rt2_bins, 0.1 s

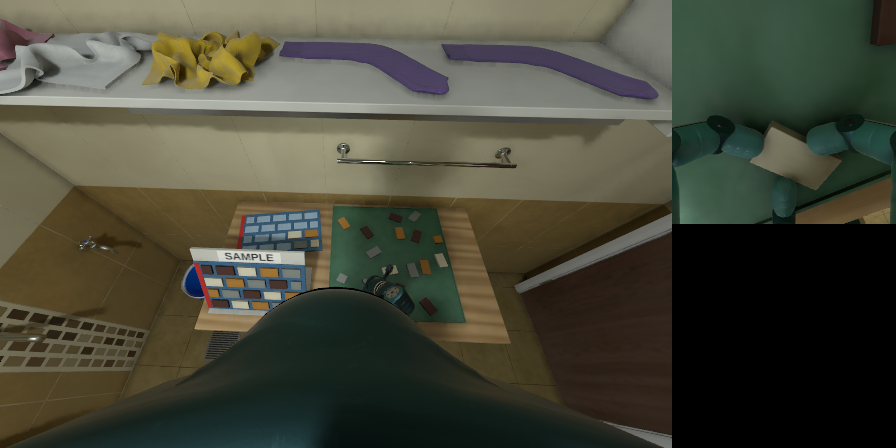R 311 -137 11, 0 -1 -100, -88 -47 1, 36, tips 0 -25 135, 23 13 137, -24 14 137. Base. Head 0 57. Camera 100 0 863, 54 0 -84, 0 -100 0

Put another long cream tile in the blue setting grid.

0 130 130 133 128 127 129 218 128 128 128 128 128 128 128 128 128 128 128 128 128 128
